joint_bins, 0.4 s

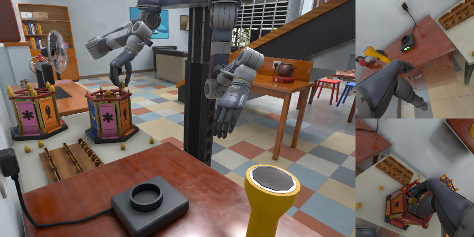R joints 30 63 -93 125 28 -111 97, 385 -85 977, 0 1 -100, 96 -26 0, 13, tips 16 33 125, 24 61 126, 6 61 126, -10 42 59, -21 40 54. L joints 28 1 22 117 27 -92 -43, 350 380 893, 0 0 -100, -100 0 0, 96, tips 15 12 123, 21 -106 124, 4 -106 125, -13 -107 122, -28 -104 102. Torso joints 622. Base. Camera 969 647 1181, -74 -56 -37, -60 80 1

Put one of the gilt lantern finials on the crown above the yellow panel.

193 169 104 144 156 158 151 0 128 128 128 128 128 128 128 128 128 128 128 128 128 128 128 128 128 128 128 128 128 128 255 128 128 128 128 128 128 128 128 128 128 128 128 128 128 128 128 128 128 128
